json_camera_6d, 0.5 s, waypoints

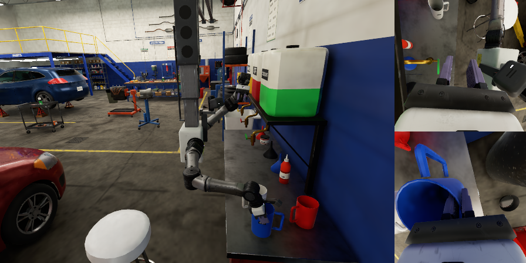R 332 433 974, 44 87 23, -25 37 -90, 10. L 320 -235 1445, -20 96 -17, -97 -18 15, 32. Camera 931, -4 -94 -34
{"right": {"position": [0.332, 0.433, 0.974], "rotation": [0.862, -0.335, -0.380, -0.252, 0.367, -0.895], "gripper": 0.010}, "left": {"position": [0.320, -0.235, 1.445], "rotation": [-0.112, -0.200, -0.973, -0.973, -0.178, 0.149], "gripper": 0.032}}

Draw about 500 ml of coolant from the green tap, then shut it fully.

{"right": {"position": [0.330, 0.338, 0.951], "rotation": [0.864, -0.337, -0.373, -0.243, 0.369, -0.897], "gripper": 0.000}, "left": {"position": [0.321, -0.235, 1.445], "rotation": [-0.114, -0.199, -0.973, -0.972, -0.178, 0.150], "gripper": 0.032}}
